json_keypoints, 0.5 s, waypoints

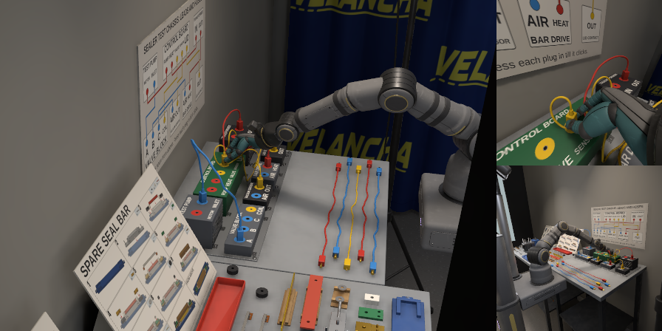R 711 -30 83, 62 34 -71, 45 -89 -3, 2, tips 17 29 104, 14 50 106, 6 38 53. Base. Camera 341 1757 969, 15 -88 -44, -98 -19 3
{"arm": {"points": [636.7, -70.8, 168.0, 705.8, -20.6, 83.0, 715.8, -40.1, 82.4], "thumb": [17.4, 29.2, 103.8], "index": [13.9, 49.6, 106.0], "middle": [5.8, 37.9, 52.7]}, "base": [0.0, 0.0, 0.000]}

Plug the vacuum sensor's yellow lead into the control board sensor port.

{"arm": {"points": [637.3, -67.6, 158.0, 705.3, -17.9, 71.9, 714.4, -35.7, 71.2], "thumb": [17.2, 62.1, 86.0], "index": [20.4, 14.4, 84.5], "middle": [5.8, 37.4, 52.8]}, "base": [0.1, -0.1, 0.000]}
